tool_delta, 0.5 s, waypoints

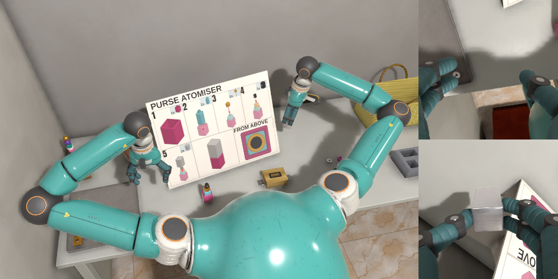R 278 899 937, -9 99 5, -40 1 -91, 26, tips 0 -22 145, 12 21 146, -12 21 146. L -203 862 636, 0 100 0, 100 0 -5, 70, tips 0 44 146, 12 -42 147, -12 -43 147. Base. Camera 1034, -2 73 68, 100 3 0

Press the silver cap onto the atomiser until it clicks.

R429670478495499464485t500524489i500479492m500479492 L500500500500500500499t500499500i500500500m500500500 B500500500
